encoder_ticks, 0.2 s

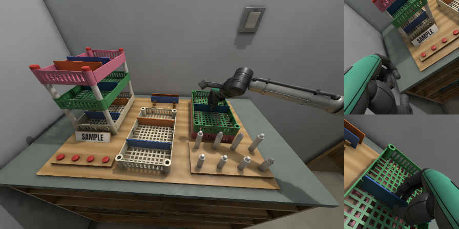R joints 99 63 -91 111 52 -68 66, 575 -250 972, 11 -2 -99, 98 -17 11, 10, tips 15 34 124, 24 59 125, 6 60 125, -10 42 57, -22 41 52. L joints 120 134 -67 132 111 -92 -6, 227 445 1112, 0 0 -100, -99 15 0, 19, tips 17 -23 107, 17 -71 107, 7 -44 74, -10 -40 66, -21 -39 60. Torso joints 235. Base. Camera 148 -9 1296, 76 -9 -64, -10 -99 1
3170,2765,1015,3313,2636,1270,2797,10,15,34,124,24,59,125,6,60,125,-10,42,57,-22,41,52,3414,3570,1284,3551,3308,998,1979,19,17,-23,107,17,-71,107,7,-44,74,-10,-40,66,-21,-39,60,235,0,0,2048

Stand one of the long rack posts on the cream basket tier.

3171,2765,1017,3313,2638,1268,2796,15,15,31,124,24,62,125,6,63,125,-10,41,63,-21,39,57,3414,3570,1284,3551,3308,998,1979,19,17,-23,107,17,-71,108,6,-44,74,-10,-40,66,-21,-39,60,235,0,0,2048
